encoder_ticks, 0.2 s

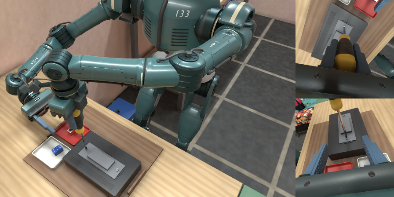R joints 50 42 -50 73 -54 72 -81, 530 -145 135, 0 93 -37, 100 0 -1, 66. L joints 97 -2 -90 57 -84 93 -16, 527 -53 210, 1 -1 -100, -97 -25 -1, 29. Torso joints 388. Base. Camera 781 375 773, -58 -39 -72, -56 83 0
2616,2525,1481,2873,1437,2868,1125,66,3148,2023,1020,2700,1089,3101,1869,29,388,0,0,2048

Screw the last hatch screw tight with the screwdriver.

2617,2524,1481,2873,1437,2868,1125,66,3144,2025,1026,2706,1082,3108,1561,0,388,0,0,2048
